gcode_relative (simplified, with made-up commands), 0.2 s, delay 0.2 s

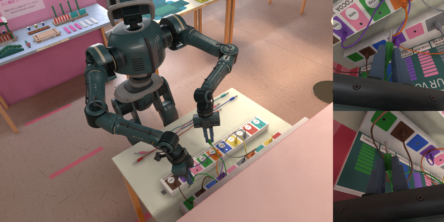R 652 -183 197, 30 17 -94, -74 67 -12, 12. L 547 13 194, 35 -11 -93, 65 75 15, 12. Base. Camera 1120 -528 1119, -63 37 -68, 58 81 -9

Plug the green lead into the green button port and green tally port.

T1 G91 G1 X-1.4 Y-7.1 Z-36.4 A5.5 B-2.5 C1.1 S0.3
T2 G91 G1 X-2.4 Y3.6 Z-34.8 A-5.9 B-3.0 C-1.1 S0.4
